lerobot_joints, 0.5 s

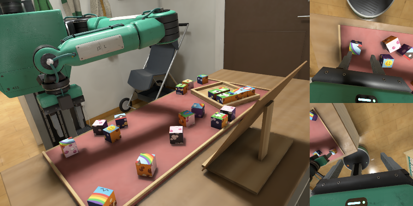R joints 116 45 -90 107 -67 102 -115, 515 -200 330, 0 0 -100, 0 -100 0, 110. L joints 91 31 -95 118 88 -86 -80, 463 70 90, 0 1 -100, -20 98 1, 54. Torso joints 587. Base. Camera 1077 72 385, -83 38 -41, 46 88 -11
{"right_j1.pos": 115.9, "right_j2.pos": 44.7, "right_j3.pos": -90.0, "right_j4.pos": 106.8, "right_j5.pos": -66.9, "right_j6.pos": 101.8, "right_j7.pos": -115.4, "right_grip.pos": 100, "left_j1.pos": 90.7, "left_j2.pos": 30.6, "left_j3.pos": -95.2, "left_j4.pos": 118.4, "left_j5.pos": 88.1, "left_j6.pos": -86.0, "left_j7.pos": -80.5, "left_grip.pos": 49, "t1.pos": 586.8, "forward.pos": 0.0, "left.pos": 0.0, "turn_left.pos": 0.0}

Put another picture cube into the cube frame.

{"right_j1.pos": 115.8, "right_j2.pos": 44.8, "right_j3.pos": -90.1, "right_j4.pos": 107.0, "right_j5.pos": -67.0, "right_j6.pos": 101.7, "right_j7.pos": -115.4, "right_grip.pos": 100, "left_j1.pos": 90.8, "left_j2.pos": 27.1, "left_j3.pos": -95.9, "left_j4.pos": 116.7, "left_j5.pos": 87.6, "left_j6.pos": -85.1, "left_j7.pos": -81.7, "left_grip.pos": 49, "t1.pos": 588.5, "forward.pos": 0.0, "left.pos": 0.0, "turn_left.pos": 0.0}
